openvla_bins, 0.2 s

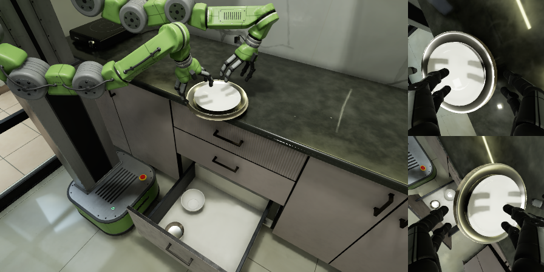R -31 -183 922, 24 46 85, 81 -58 9, 100, tips 18 -58 147, 18 58 147, -18 58 147, -18 -58 147. L 132 -254 996, -34 66 67, 81 -16 56, 100, tips 18 58 147, 18 -58 147, -18 -58 147, -18 58 147. Camera 1515, 0 -70 -71

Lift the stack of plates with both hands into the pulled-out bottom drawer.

127 131 134 128 132 132 203 128 128 128 128 128 128 128 128 128 128 128 128 129 133 132 128 133 131 202 128 128 128 128 128 128 128 128 128 128 128 128
